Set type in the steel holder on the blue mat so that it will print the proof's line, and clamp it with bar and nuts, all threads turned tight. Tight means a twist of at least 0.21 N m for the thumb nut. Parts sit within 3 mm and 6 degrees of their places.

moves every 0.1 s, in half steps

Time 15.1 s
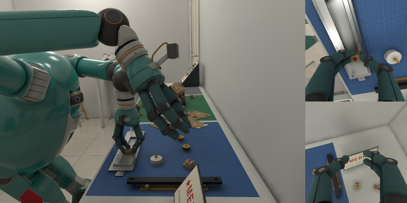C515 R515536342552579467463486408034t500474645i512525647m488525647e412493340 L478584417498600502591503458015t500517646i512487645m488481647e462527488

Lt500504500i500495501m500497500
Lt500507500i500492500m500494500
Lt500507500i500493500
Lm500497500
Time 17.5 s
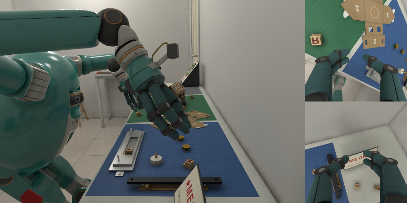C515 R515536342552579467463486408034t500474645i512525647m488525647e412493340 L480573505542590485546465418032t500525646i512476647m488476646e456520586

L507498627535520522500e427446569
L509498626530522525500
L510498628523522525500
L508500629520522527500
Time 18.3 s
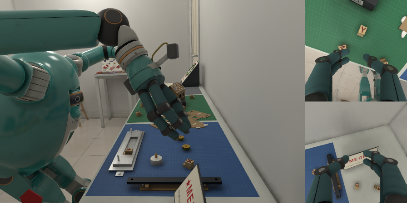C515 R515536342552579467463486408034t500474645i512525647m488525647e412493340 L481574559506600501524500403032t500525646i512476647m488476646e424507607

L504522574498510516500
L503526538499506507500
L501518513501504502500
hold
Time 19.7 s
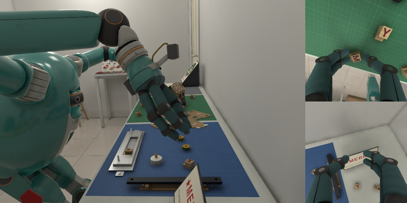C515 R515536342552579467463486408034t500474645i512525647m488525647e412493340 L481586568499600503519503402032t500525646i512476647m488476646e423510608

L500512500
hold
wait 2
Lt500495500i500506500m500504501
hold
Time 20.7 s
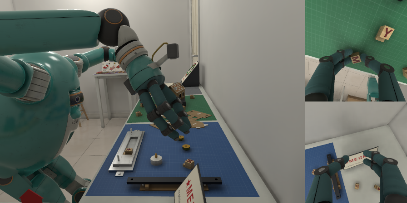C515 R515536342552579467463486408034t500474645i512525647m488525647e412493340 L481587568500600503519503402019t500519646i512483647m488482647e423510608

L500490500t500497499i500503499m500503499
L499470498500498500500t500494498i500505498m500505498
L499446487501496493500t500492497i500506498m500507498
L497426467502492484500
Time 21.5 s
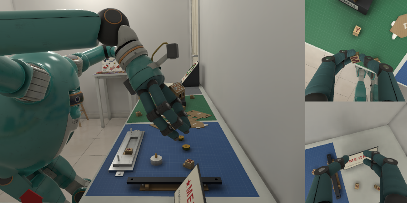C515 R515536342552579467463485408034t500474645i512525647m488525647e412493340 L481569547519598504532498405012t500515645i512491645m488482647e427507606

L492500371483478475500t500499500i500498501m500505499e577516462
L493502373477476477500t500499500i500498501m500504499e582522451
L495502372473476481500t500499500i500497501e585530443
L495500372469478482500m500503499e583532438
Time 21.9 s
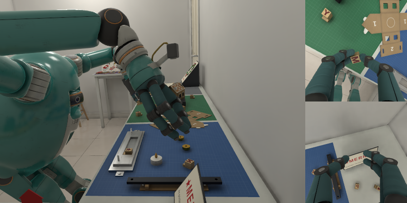C515 R515536342552579467463485408034t500474645i512525647m488525647e412493340 L480569520536593495545478414014t500517646i512488646m488482647e445511595

L493502373465478484500t500500499e579538429
L493502373462478487500e574544422
L494500370462478496500i500499500m500502499e570546406
L495500372469478508500t500498500m500503499e566538397
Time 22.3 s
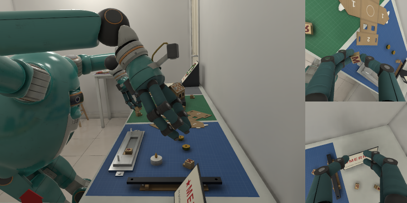C515 R515536342552579467463485408034t500474645i512525647m488525647e412493340 L479569491546586478555453431016t500518645i512487646m488483647e461520578

L497500372477478518500t500495499i500502499m500504498e561528380
L496500370487480525500t500493498i500504499m500506498e552518370
L495498368495480530500t500494498i500503499e543506357
L495498368502478532500t500497499i500501500m500505499
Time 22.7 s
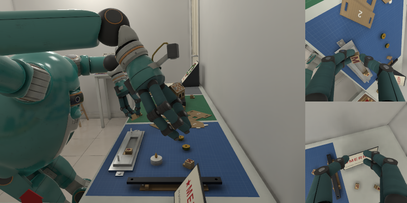C515 R515536342552579467463485408034t500474645i512525647m488525647e412493340 L479569467537589474570455445013t500516645i512489646m488483647e473524550

L496498370510478528500t500498499i500499500m500504499
L496498370517480525500t500499500
L495504377520482522500i500498501m500503499
L497512387519484516500t500499500i500498501
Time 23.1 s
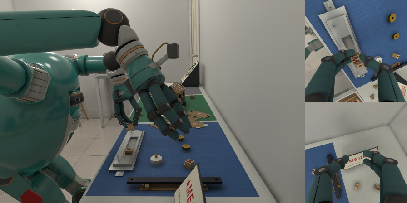C515 R515536342552579467463485408034t500474645i512525647m488525647e412493340 L478569439520597488586476454014t500517645i512489645m488482647e474521516

L498522410515488511500t500499500
L500530448509492507500
L502528480505496502500i500499500
L503514497t500499499
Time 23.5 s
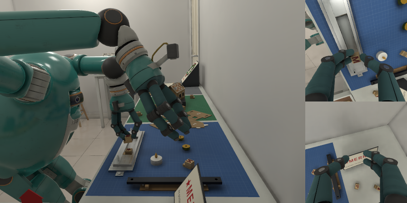C515 R515536342552579467463485408034t500474645i512525647m488525647e412493340 L478575423512599500591489460015t500517646i512487646m488483647e468521498

hold
hold
Lt500498499
Lt500496499i500502499m500505499
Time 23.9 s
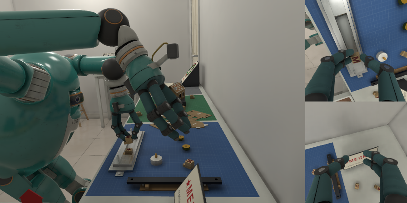C515 R515536342552579467463486408034t500474645i512525647m488525647e412493340 L478575423513599500591488460016t500518645i512487646m488483647e468521498

Lt500495498i500503499
Lt500494498m500506498
Lt500496499
L500504500490498498500t500497499m500505498
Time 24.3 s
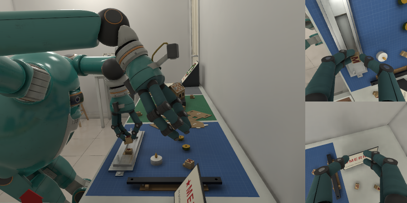C515 R515536342552579467463486408034t500474645i512525647m488525647e412493340 L478575423513599500591488460013t500516645i512489645m488483647e468521498

L500516500473494492500t500498500i500499501m500504499
L498524501462494487500t500498500
L498530501463496489500t500499500m500503499
L497530499475498493500i500499500
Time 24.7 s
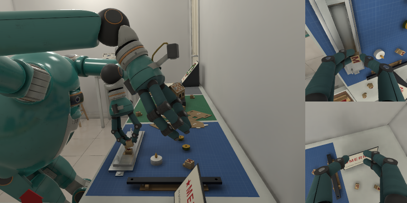C515 R515536342552579467463486408034t500474645i512525647m488525647e412493340 L478579423520596481591475467014t500517646i512488646m488483647e472528510

L499530498490498498500i500499500m500502500
L500532494
L501530493t500494498i500501499m500502502
L503528492502498506500t500490497i500504499m500504502
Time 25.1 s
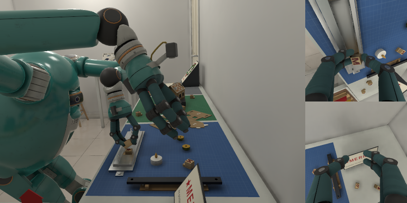C515 R514536342552579467463485408034t500474645i512525647m488525647e412493340 L476581423522594473590470469018t500521646i512488646m488484643e472531512

L508528492502498516500t500488496i500504498
L510512494502500521500m500508498
L506502498503500518500t500504501i500494501m500498501
L503500497503500512500t500507502m500497501
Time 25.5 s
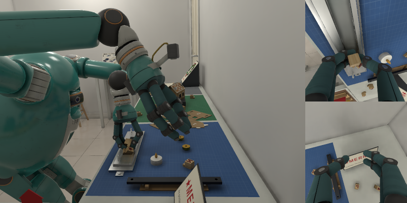C515 R515536342552579467463485408034t500474645i512525647m488525647e412493340 L478585422510596474594483469006t500512644i512490645m488487646e472534511

L503500497500500506500t500507503m500496502
Lt500503501i500498501m500497501
hold
L500500500t500499500
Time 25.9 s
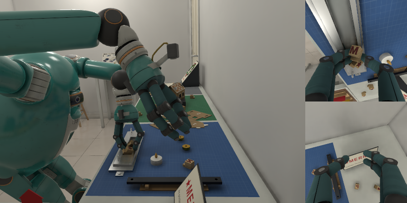C515 R515536342552579467463486408034t500474645i512525647m488525647e412493340 L478585422507596474594485469017t500518646i512484647m488483647e471534511

Lt500499500m500501500
hold
hold
Lm500501499
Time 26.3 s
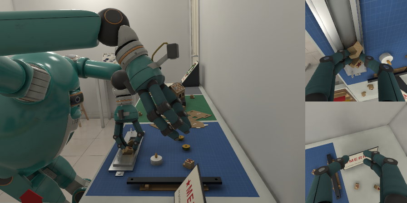C515 R515536342552579467463486408034t500474645i512525647m488525647e412493340 L478585422507596474594485469016t500517646i512484647m488483647e471534511

hold
hold
hold
hold
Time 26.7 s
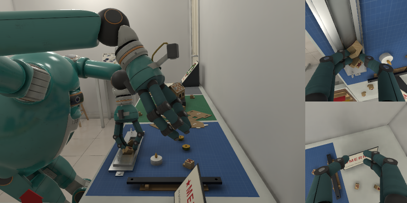C515 R515536342552579467463486408034t500474645i512525647m488525647e412493340 L478585422507596474594485469015t500517646i512484647m488484646e471534511

L500496500t500502500i500498500m500499500
L498492501t500510500i500490500m500490500
L498488501t500513500i500487500m500487500
L498490501
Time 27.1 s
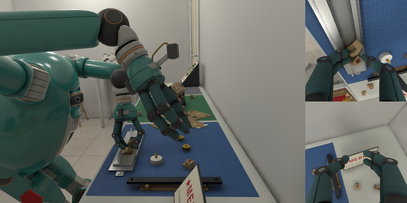C515 R515536342552579467463486408034t500474645i512525647m488525647e412493340 L478584422507596475594485469026t500522646i512479647m488479646e471533511

L498490501
L497488499
L497486499
L497484499
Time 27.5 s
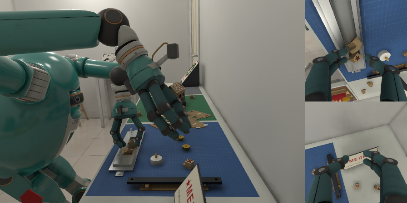C515 R515536342552579467463486408034t500474645i512525647m488525647e412493340 L477581422507596474594485470041t500530646i512471647m488471646e472532511

L500482500507500501500
L500480500515500505500
L498480496520500507500
L500484496524500505500
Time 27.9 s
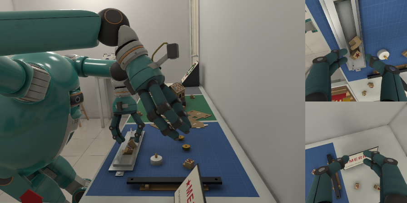C515 R515536342552579467463485408034t500474645i512525647m488525647e412493340 L477577422505598481594489469042t500530646i512471647m488471646e470527505

L499486498524500505500
L499490498521500504500
L499494498515500505500
L500496500510500502500
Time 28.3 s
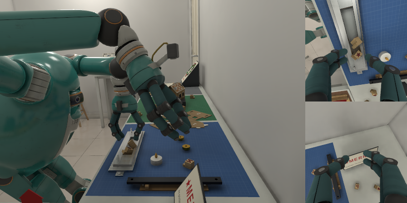C515 R515536342552579467463485408034t500474645i512525647m488525647e412493340 L477575422501600497595498468042t500530646i512471647m488471646e467522496

hold
hold
hold
hold
hold
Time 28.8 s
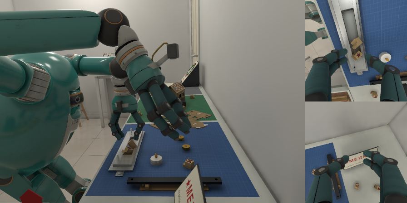C515 R515536342552579467463486408034t500474645i512525647m488525647e412493340 L477574422500600500595500468042t500530646i512471647m488471646e466522495

L500498500497518493500t500495500i500505500m500505500
L498494501494538485500
L497494503493558477500t500494500i500505500
L497498508492570471500t500496500i500505500m500505500
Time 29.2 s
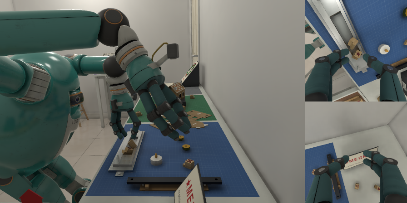C515 R515536342552579467463486408034t500474645i512525647m488525647e412493340 L477574422510599495583490445032t500525646i512476647m488475646e468521499

L494502511495576467500t500497499i500503499m500502500
L493502514501576465500t500498500i500502500m500502500
L493504514504576462500t500497500i500502500
L493506514507574458500t500494498i500504499m500503499
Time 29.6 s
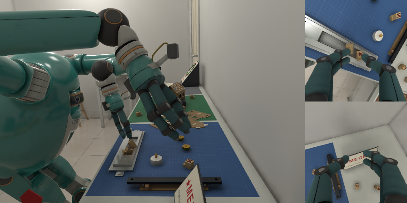C515 R515536342552579467463486408034t500474645i512525647m488525647e412493340 L476574425532593482528473408025t500521645i512479647m488478646e471518507

L492510516512572456500t500501500i500501500m500501500
L492510516516570455500i500499500
L493510516520568453500t500503501
L493512516521564452500
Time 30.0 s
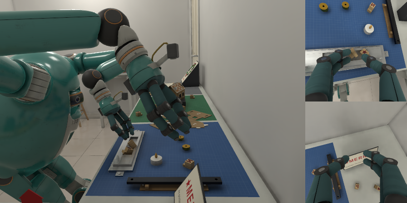C515 R515536342552579467463486408034t500474645i512525647m488525647e412493340 L474576428550582472471485406025t500522645i512480646m488479646e472513511

L492514516524560449500
L492516516527556450500
L493516514523542460500
L496514510515526474500
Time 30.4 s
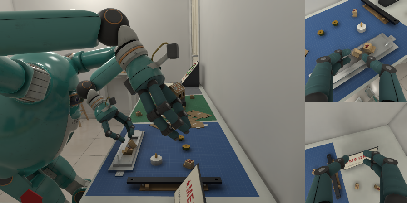C515 R515536342552579467463486408034t500474645i512525647m488525647e412493340 L473579431563569464439516423026t500522645i512479646m488479646e471508510

L499510507507512486500
hold
hold
hold
hold
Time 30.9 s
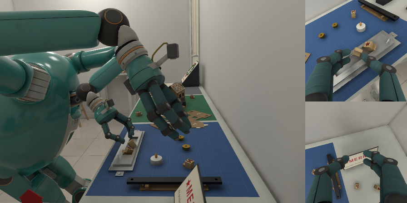C515 R515536342552579467463486408034t500474645i512525647m488525647e412493340 L473580431564567463437519425026t500522645i512479646m488479646e471507509

L505512496499500503500
L510524494
L512522493
L508514494
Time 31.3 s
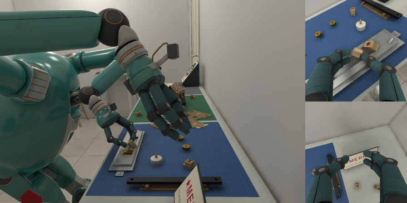C515 R515536342552579467463486408034t500474645i512525647m488525647e412493340 L475583430564567463437518425026t500522645i512479646m488479646e471510509

L508510494
L507508495
hold
L502502499
hold
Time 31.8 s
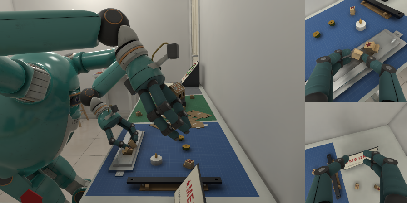C515 R515536342552579467463486408034t500474645i512525647m488525647e412493340 L476585429564568463437518425025t500522645i512479646m488479646e471511509

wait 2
Lt500495500i500504500m500504500
hold
Lt500495500i500504500m500504500
Lt500499500i500501500m500501500
